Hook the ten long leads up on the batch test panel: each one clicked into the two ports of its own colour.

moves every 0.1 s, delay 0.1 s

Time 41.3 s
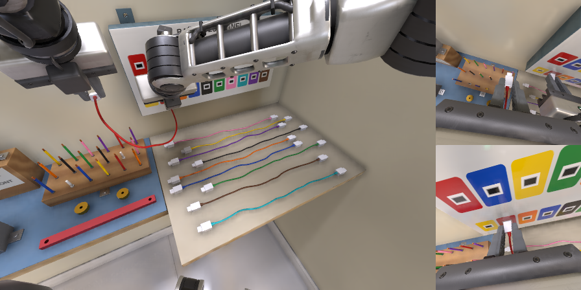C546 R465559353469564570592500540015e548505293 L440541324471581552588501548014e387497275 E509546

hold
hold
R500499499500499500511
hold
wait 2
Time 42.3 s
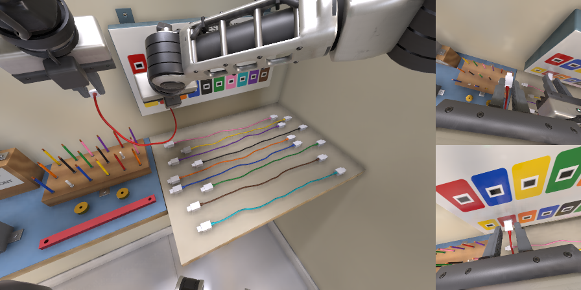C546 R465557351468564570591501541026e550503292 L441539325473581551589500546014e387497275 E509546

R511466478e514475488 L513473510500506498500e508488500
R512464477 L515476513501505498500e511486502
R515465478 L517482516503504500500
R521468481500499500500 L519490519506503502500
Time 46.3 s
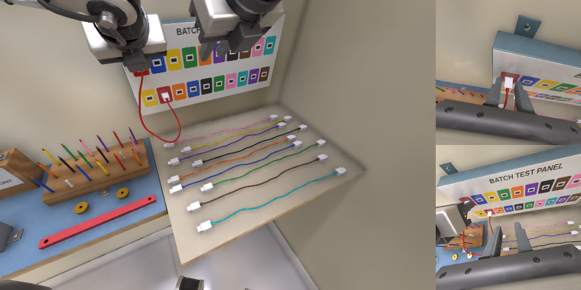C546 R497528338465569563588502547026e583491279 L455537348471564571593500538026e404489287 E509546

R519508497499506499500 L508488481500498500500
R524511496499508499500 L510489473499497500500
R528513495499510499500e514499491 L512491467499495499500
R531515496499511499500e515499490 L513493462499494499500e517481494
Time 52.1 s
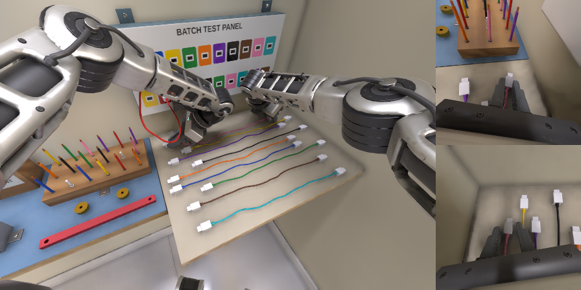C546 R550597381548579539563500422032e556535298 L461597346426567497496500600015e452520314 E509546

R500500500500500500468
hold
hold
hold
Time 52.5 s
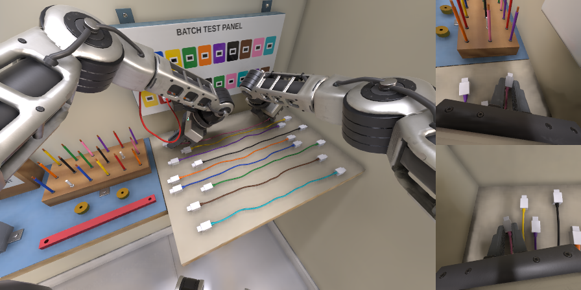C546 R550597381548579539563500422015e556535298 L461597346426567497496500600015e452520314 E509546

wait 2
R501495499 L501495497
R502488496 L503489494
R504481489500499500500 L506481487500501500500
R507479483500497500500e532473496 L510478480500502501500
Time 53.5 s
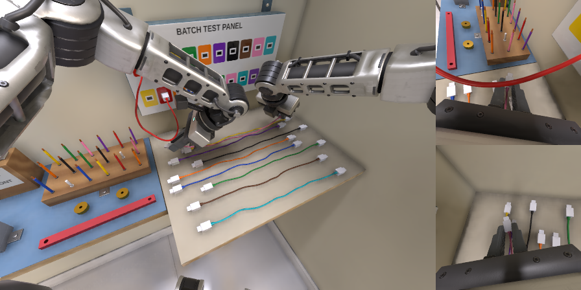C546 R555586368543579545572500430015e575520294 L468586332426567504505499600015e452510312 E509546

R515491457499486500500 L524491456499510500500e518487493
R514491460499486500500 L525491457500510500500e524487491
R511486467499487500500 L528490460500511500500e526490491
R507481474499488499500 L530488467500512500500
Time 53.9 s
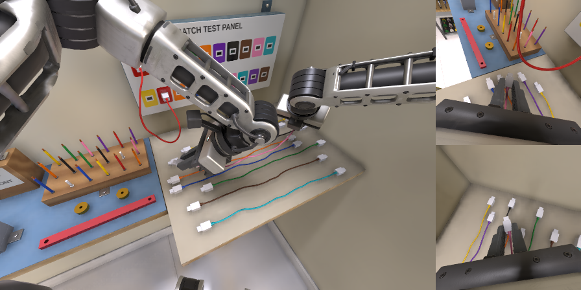C546 R561582350533579552584500446015e595513283 L478582313427567516521499598015e459503309 E509546

R503477483499488499500 L529487478500512500500
R500474489499488499500e513486481 L528487489499512500500
R498471495499489499500e508485484 L526487501499513500500
R496470499499489499500e506487487 L524486511500513500500
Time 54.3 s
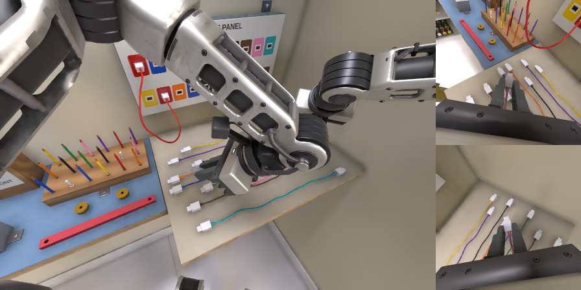C546 R562571343525579556592498462015e604507273 L491576305431567528538500592015e469501305 E509546

R495469504499488499500e505489489 L523485520501513500500
R495468508499487500500e504491490 L522486526500514500500
R495469511500486500500e503493491 L520487531500514500500
R494470513500486500500 L518487536500514500500
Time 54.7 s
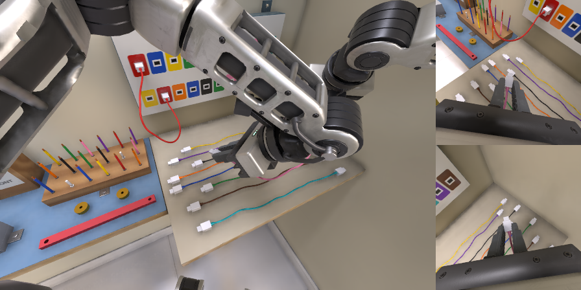C546 R560557345514580559598497479015e606502268 L501570313438567541556500583015e473498302 E509546

R494471515500486501500 L516487540500514500500
R493472517500486501500 L515488543500513500500
R493475518501486501500 L513489544501513500500
R493477519501487501500 L512490545501513500500
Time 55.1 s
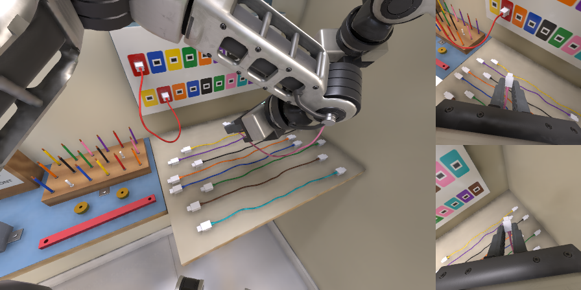C546 R558545352501580561600498500015e607500266 L508565331447567552571501571015e471497302 E509546

R493479520500487500500 L510491545500513500500
R493480520500488500500 L509492545500513500500
R493483519501489501500 L507493543500512500500
R494485518501489501500e491499509 L506494540500510500500
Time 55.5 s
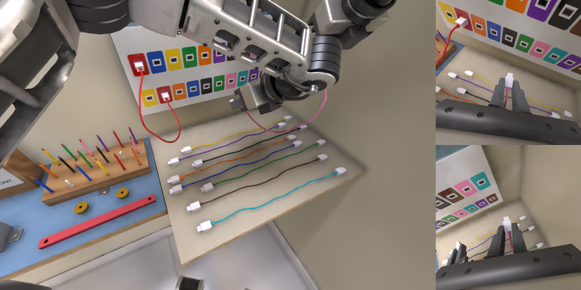C546 R555536360489579560598499518015e604500269 L512561350458567561583501556015e469498303 E509546

R494487517501490500500 L504496536500509500500
R495489515500492500500 L503497531501508499500
R496493511500494500500 L501497524501507499500
R497495509500496500500 L501498518500505500500
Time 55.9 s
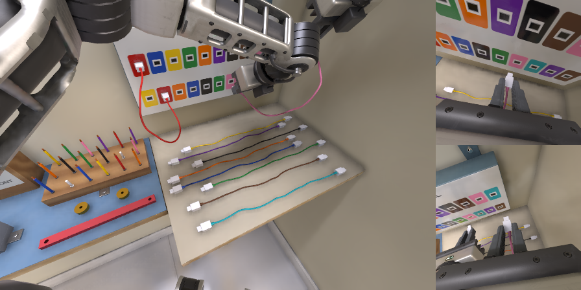C546 R553531367481579558595500532015e600501274 L514559365466567566589500545015e468501305 E509546

R498496505 L500499510500503500500
hold
hold
hold
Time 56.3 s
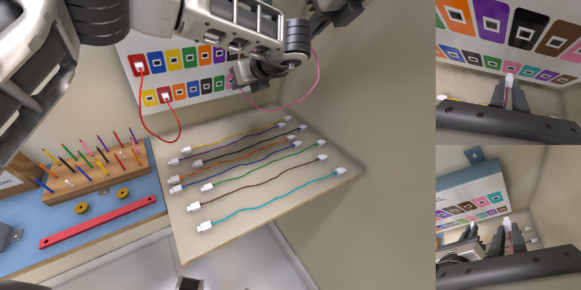C546 R552530369479579558594500534015e598501276 L514559368469567568591500542015e466502306 E509546

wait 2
L498500504
L496500509
L495500510
L496500509
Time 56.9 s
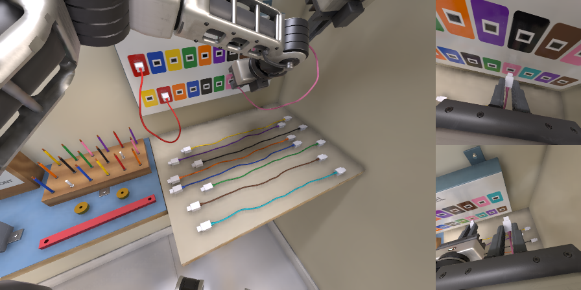C546 R552530369479579558594500534015e598501276 L513559370469567568591500542015e466502306 E509546

L496500510
L494500512
R500501501500499500500 L492500517
R500502502 L492500518
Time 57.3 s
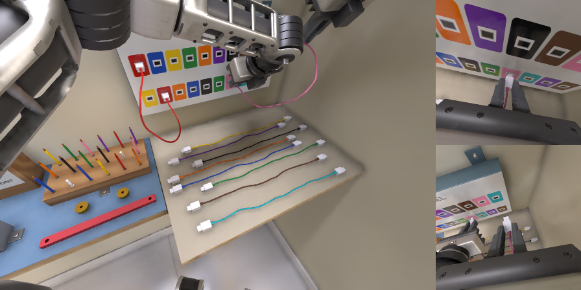C546 R552529369479579558594500534015e598501276 L512559373469568567591500542015e466503307 E509546

L493500516
hold
hold
L494500513
L497500507
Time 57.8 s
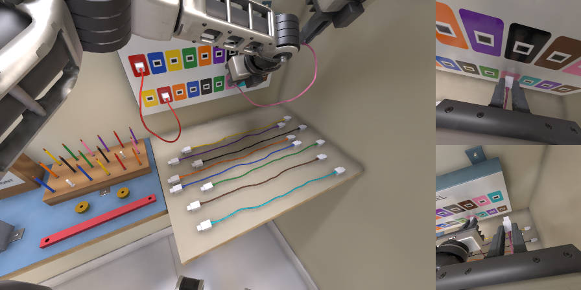C546 R552529369479579558594500535015e598501276 L511559374469568566591501541015e465504308 E509546

L499500501
L500500500
L500500500
hold
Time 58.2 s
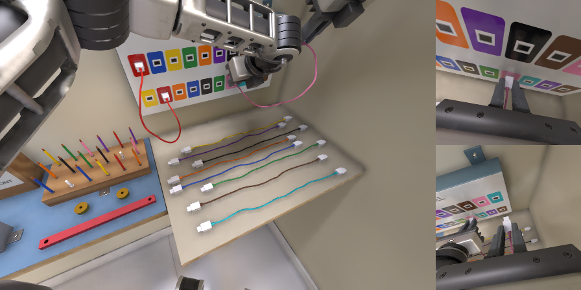C546 R552530369479579558594500535015e598501276 L512559373469567567591500541015e465503307 E509546

hold
L500500500500500500511
hold
hold
hold
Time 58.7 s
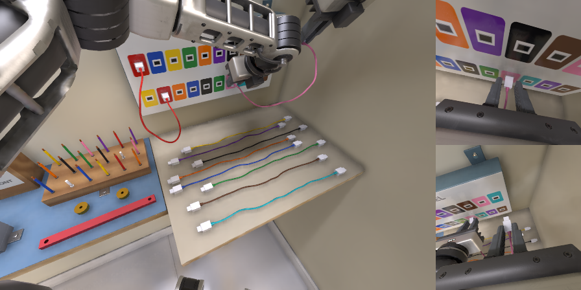C546 R552530369479579558594500535015e598501276 L512559374469567567591500541026e465503307 E509546

R499499500 L500499499
R496497502499500500500 L502493495
R492494503 L504486491
R488493504498499500500 L507478486
R485493505 L509471482
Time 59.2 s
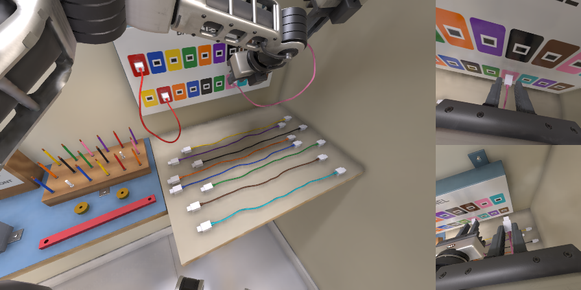C546 R550528370479580557594500535015e596501277 L513555371469567567591500542026e465501306 E509546

R483494505498499500500 L510467479
R482496505499498500500 L510466477
R482499505 L508468475
R483504503501499500500 L505471474500501500500e499478486
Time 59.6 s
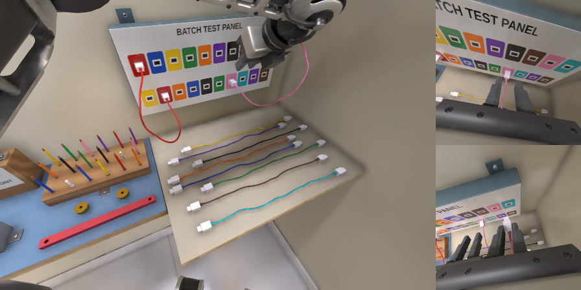C546 R542526372477581554593501537015e589500281 L517541362469567568591500541026e466494302 E509546

R483511501502498500500 L498477473500502500500
R485517500503498501500e501503501 L491483474500503499500
R488519503503499501500 L487488478499502499500
R491518506502499501500 L485491483498501499500
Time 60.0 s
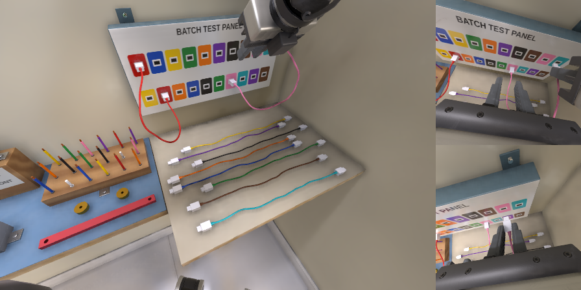C546 R535531373476579556592500539015e587500282 L515532350472567569592499538026e462485297 E509546

R493515507 L487494488498501499500
R496511507500499500500 L489497493498501499500
R498505505 L493498496
hold
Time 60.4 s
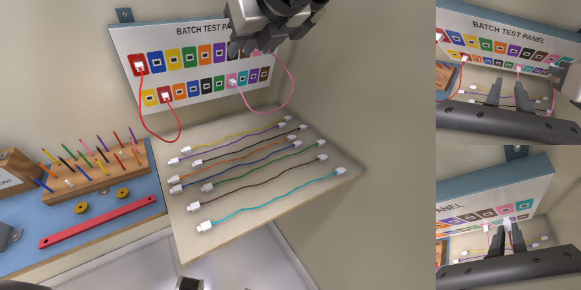C546 R533537376475578557592500540015e586503284 L510529346474569567593499537026e454481296 E509546

hold
hold
R499500504
R497500509
R495500510500501500500
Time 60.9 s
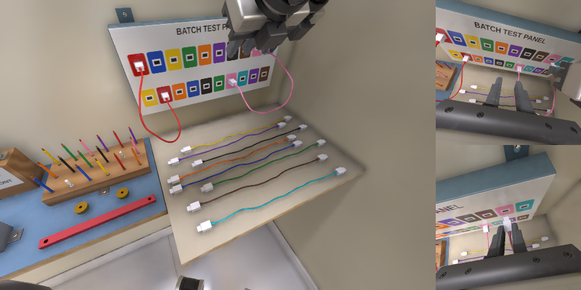C546 R533537377475578557592500540015e585504285 L510529345474569567593499537026e453481296 E509546

R495500509
R496500510
R495500512
R493500515
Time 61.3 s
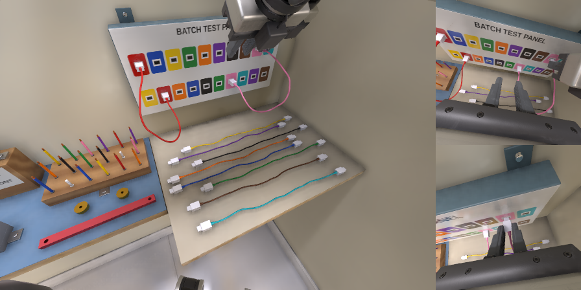C546 R531537380475579556592500540015e580505288 L510529345474569567593499537026e453481296 E509546

R492500517
R494500514503500501500 L499502503
R494500513
L498502504
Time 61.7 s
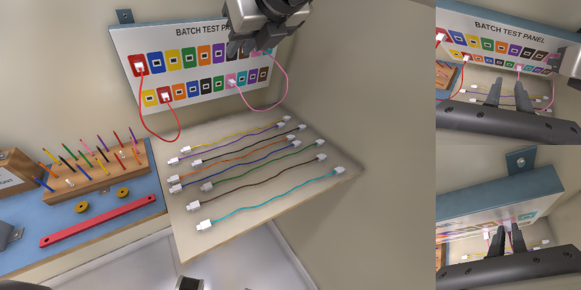C546 R530537383476580554592501540015e576506291 L510529346474569567593499537026e453481297 E509546

R494500512
R497500506
R500500499 L499502503
R501500498
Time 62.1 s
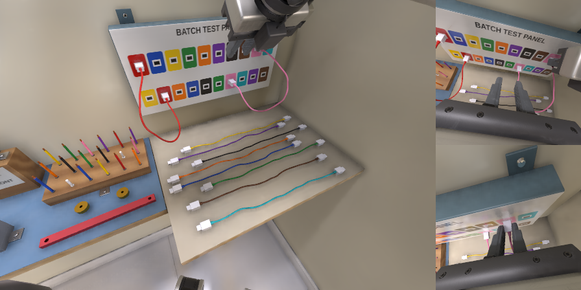C546 R530537382476580555592500540015e577505290 L509529346474569567593499537026e453481296 E509546

hold
hold
hold
R500499499500500500511
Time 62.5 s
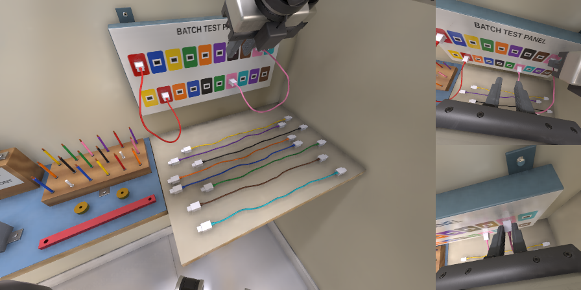C546 R531537381475578557592500540015e580505288 L509529345474569567593499537026e453481296 E509546

hold
hold
hold
R501500499 L500501499500499500500
R502495495 L500502496500498500500
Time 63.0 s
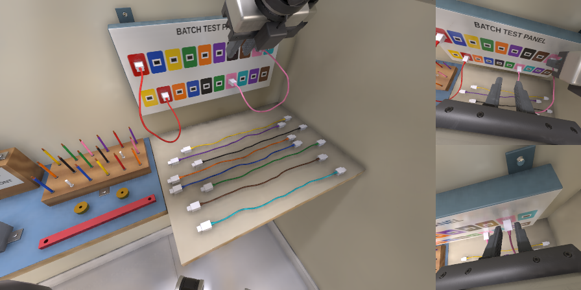C546 R531537381475578557592500540026e580505288 L510529345474569567593499537026e453481296 E509546

R505490490e509490493 L499504492499496500500
R511488485500503500500 L498507487499494500500
R517490481500506500500 L498510483500492500500
R522492478500508500500 L497513480500491500500
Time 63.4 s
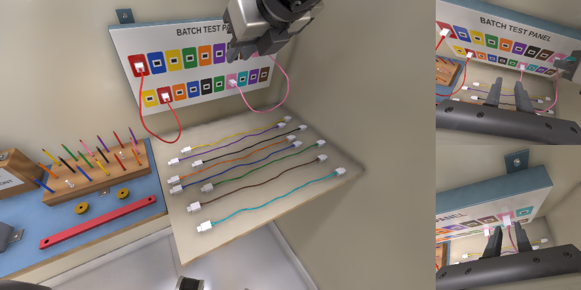C546 R533534377476578558592500538026e584502285 L509531342470570565591499542026e455481296 E509546

R526494476500510499500 L497514478500490500500
R529497475500513498500 L496516477499489500500
R531501474500514499500e522489476 L496519476499488500500
R533506473500516499500 L495522475499487500500e515498493
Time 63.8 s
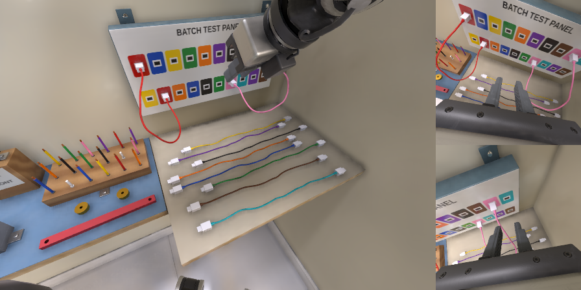C546 R544531367486578561597499524026e594498276 L508537333461570560584499555026e459481295 E509546

R533510473500517498508 L494524475499486500508e517496490
R533517474500518498500 L493525475500486500500
R532524477500519498500 L493528476499486499500
R530531479499520497500 L492530478499486499500
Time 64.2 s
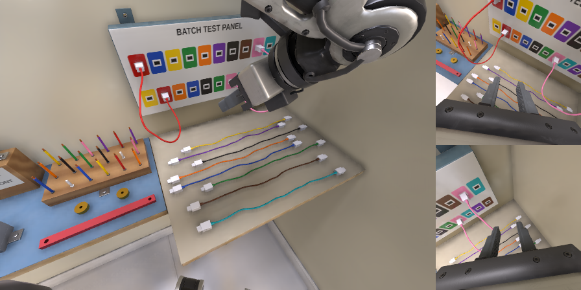C546 R558535356503577563600497499034e603495267 L505547322450570551571499570034e466481293 E509546

R527535480500520497500 L491531479499486500500
R523539483500519497500e504505500 L491531481499486500500
R521543486500518498500e500507506 L491532484500486500500
R517545492500516499500e498511511 L489532488500486499500
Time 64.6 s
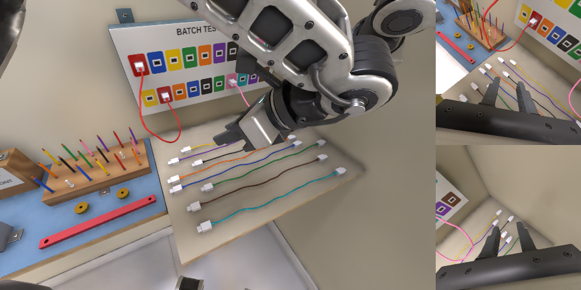C546 R569550347524577559595493471034e607498264 L501560313441571539555500584034e470486295 E509546

R514546496500515500500e496515515 L488532492499486499500
R509544502500512501500e494517517 L487531496499486499500
R505543508501508502500e493519518 L486529501500487500500
R500539515503504504500 L485525508500487500500
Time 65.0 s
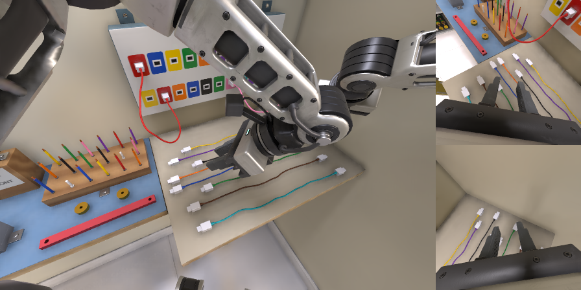C546 R575569345537577553587492451034e605503270 L496574310435572525536500593034e473494299 E509546

R496535521503502505500 L483522514500488500500
R492526528503503504500 L482518523500489499500
R490518533502505502500 L480513530500489499500
R487511538501508500500e466512528 L479510535500489500500
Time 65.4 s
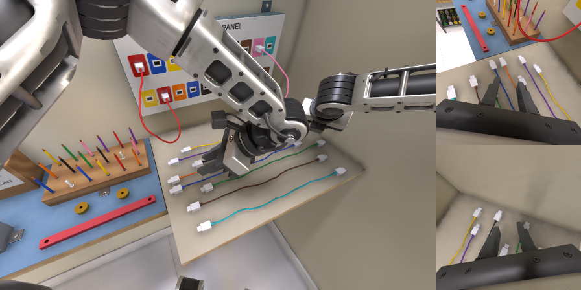C546 R574584354535577554584499446034e601512278 L489584315432572513519500598034e470500304 E509546

R486508540500509500500e459512529 L479508538500490500500
R486506540500509500500 L480506537500491500500e483517511
R487505537500509500500 L481505534500492500500e484519511
R489504529500507500500 L484505528500493500500
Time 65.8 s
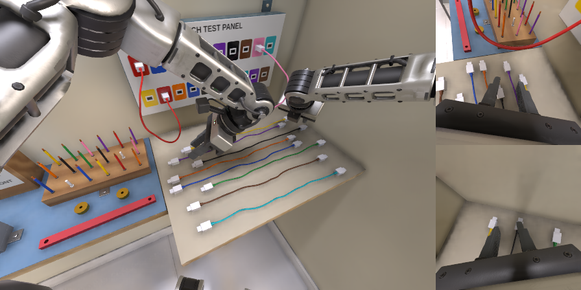C546 R569589370542577549576500436034e585519290 L480587331431572502503500600034e463507309 E509546

R491502521500505500500 L489504520500495500500
R496500511 L495501510
R499500504
L500500500
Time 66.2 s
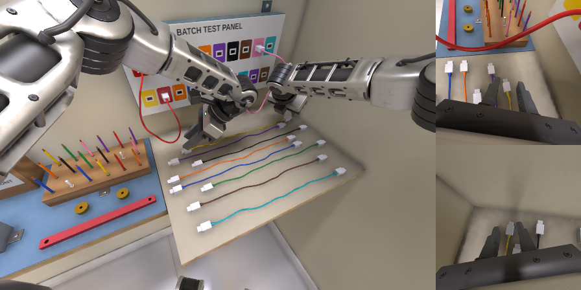C546 R565590380545577545571499429034e573525295 L476589340431572496495501600034e460512311 E509546

hold
hold
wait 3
L500500499
hold
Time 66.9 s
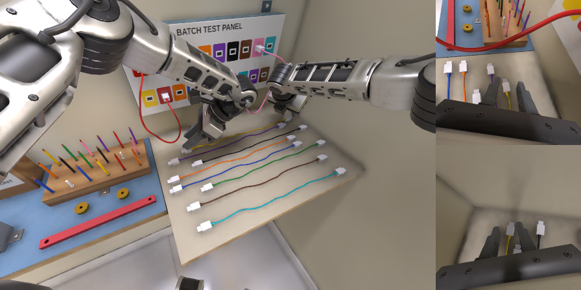C546 R566590380545577545571500430034e573525295 L475589340431572497495500600034e460512311 E509546

hold
hold
R499502500 L500507501
R498503499 L500514501
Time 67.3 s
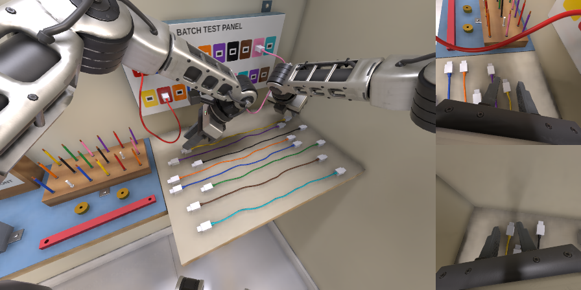C546 R566590380545577545571500430034e573525295 L475589340431572497495500600034e460512311 E509546

R497505499 L501517500
R497505498 L501515500e500512502
R498505498 L500511500e497512503
R498505499 L499506500e496510503
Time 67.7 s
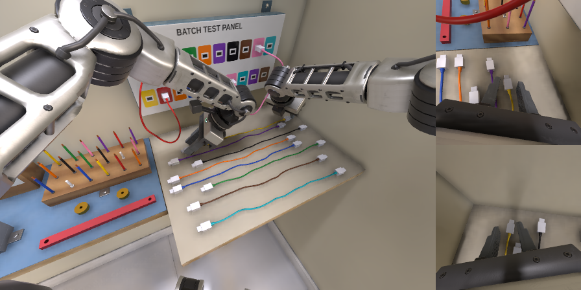C546 R564592380545577546571500430034e573526295 L476596340431572497495500600034e461516312 E509546

R498505499 L500503500
R498504499
R499502499
hold
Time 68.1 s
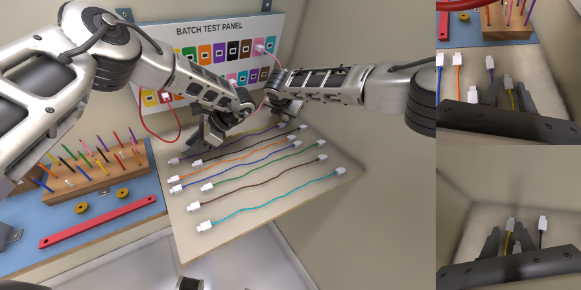C546 R564593379545577546571500430034e572527295 L476597340431572497495500600034e460519313 E509546

hold
L500500500500500500466
hold
hold
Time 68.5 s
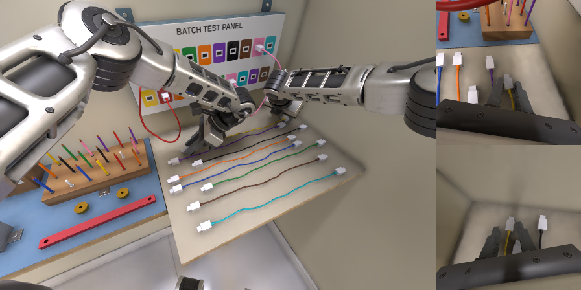C546 R564594379545577546571500430034e572527295 L476597340431572497495500600015e460519313 E509546

hold
hold
hold
R499506500500499500500
R498511500
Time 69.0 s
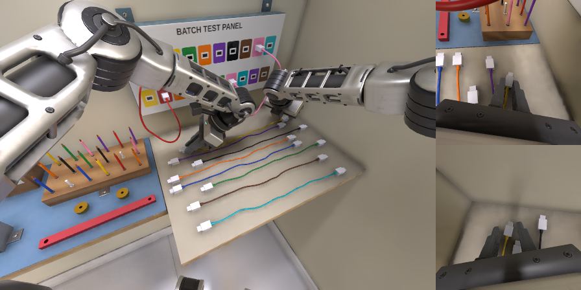C546 R564594379545577546571500430034e572527295 L476597340431572497495500600015e460519313 E509546

R498511500
R499506500
hold
R500501500
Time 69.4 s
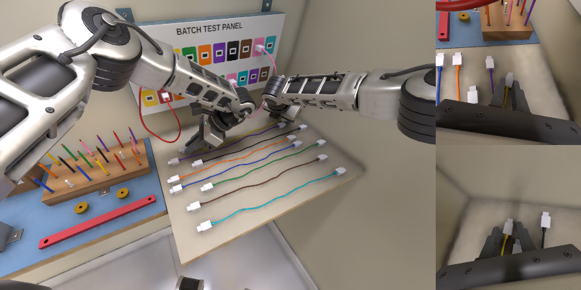C546 R563597379545577546572500430034e572529295 L476597340431572497495500600015e460519313 E509546

R500501500500500500466
hold
hold
hold
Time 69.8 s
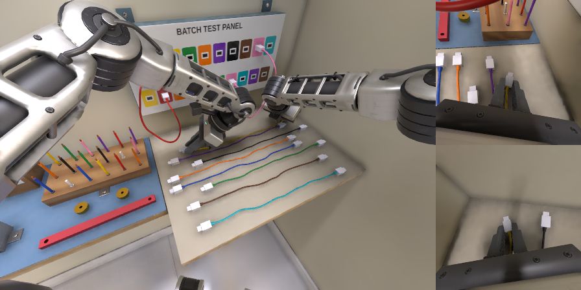C546 R563597379545576546572500430015e572529296 L476597340431572497495500600015e460519313 E509546

hold
hold
R500494499 L500493499
R501487497 L501486498500501500500
R504479492500498500500 L505480492500502500500
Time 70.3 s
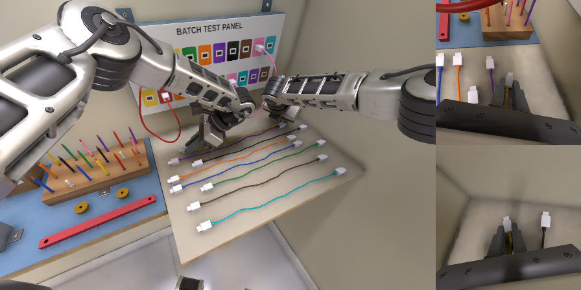C546 R563597379545577546572500430015e572529295 L476596340431572497495500600015e460518313 E509546

R507477484500496500500e525475490 L509478484500504500500
R511479473500494501500e535471484 L514480474500506500500
R514483463500492500500 L518483466500508500500
R516485456500490500500 L522486460500510501500
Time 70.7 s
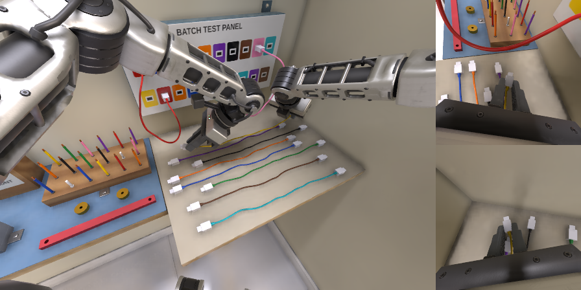C546 R566588372542577549576500434015e582519291 L479588333431572501501500600015e459511311 E509546

R515484453500489500500 L523486456500511500500
R509480452500489499500e537479466 L523484456499511500500
R501476453500490498500e528479468 L521479459499511499500
R493471460500491498500e519480473 L515475466499511499500
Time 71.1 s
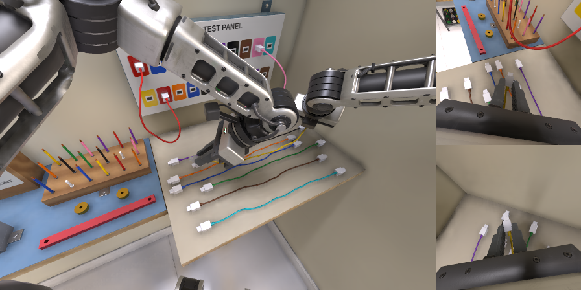C546 R571581353534576555585500447015e601510277 L488581315432572512518500598015e464503307 E509546

R487468468500492499500 L509472474499510498500
R482465476499492499500 L503469482498510498500e496469483
R479464481499491500500 L498467487498510498500e491466481
R476462485499490500500 L495465491498510498500e485468482
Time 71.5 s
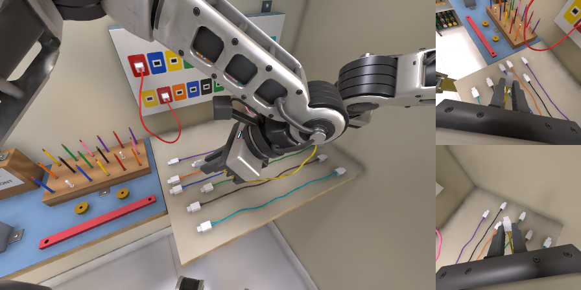C546 R566567338528575560591499459015e607502267 L493569303436574522533501594015e466493302 E509546

R473462488499490500500 L492464495498510499500e481468481
R471462491499490500500 L490463500498510499500e476472482
R471463492499491501500 L488463504498509499500e472475481
R470464494499491501500 L484464509498510499500e469477480
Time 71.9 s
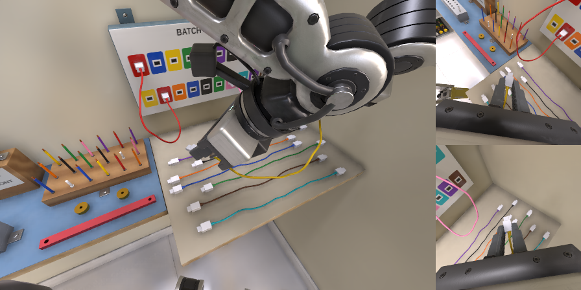C546 R555551332519576562596498472015e605494263 L490554301442576529547502588015e458480294 E509546

R468466496499491500500 L481465514498511500500e465483485
R467470499499491500500 L477466522499511501500e460495496
R467475501499491500500 L472468529500511502500e457503500
R467479503500491500500 L468474532501513502500e454505498
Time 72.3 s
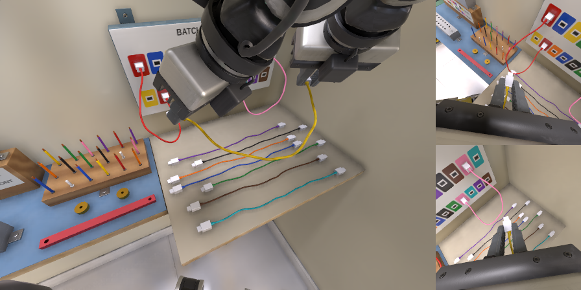C546 R541536331510577563599499485015e599487263 L482538307448577536561504579015e442473288 E509546

R467483504500491501500 L465480531503514502500
R467488506499490501500 L463487530504515502500
R469493508499490500500 L464493529504515502500
R470496510500490500500 L466499528503515501500
